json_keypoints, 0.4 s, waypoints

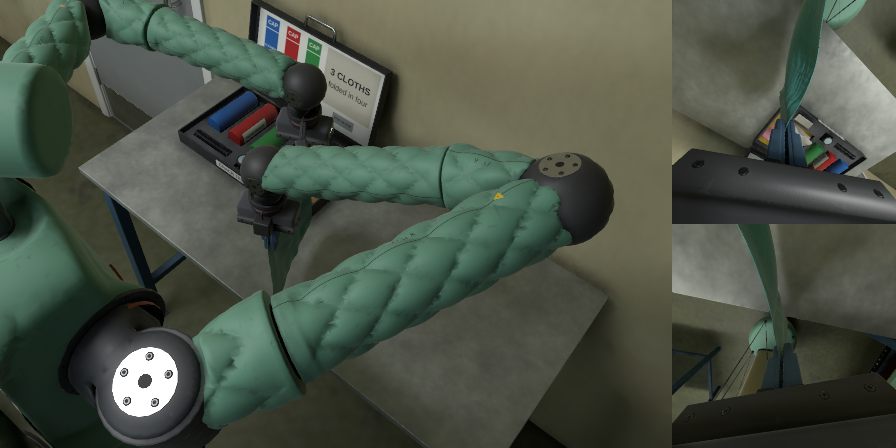R 467 -29 305, -1 0 -100, 42 -91 0, 2. L 678 67 314, 4 2 -100, -42 91 0, 2. Base. Camera -34 -569 1317, 49 37 -79, 64 -77 3
{"right": {"points": [468.0, -28.8, 425.2, 462.6, -18.8, 305.3, 471.8, -38.6, 305.2]}, "left": {"points": [672.2, 64.1, 433.9, 673.0, 76.9, 314.1, 682.1, 57.0, 314.1]}, "base": [0.0, 0.0, 0.000]}

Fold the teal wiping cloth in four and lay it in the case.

{"right": {"points": [450.7, 22.2, 415.2, 448.1, 34.2, 295.3, 452.9, 10.8, 295.2]}, "left": {"points": [673.2, 72.7, 425.9, 677.2, 85.6, 306.1, 682.0, 62.1, 306.1]}}
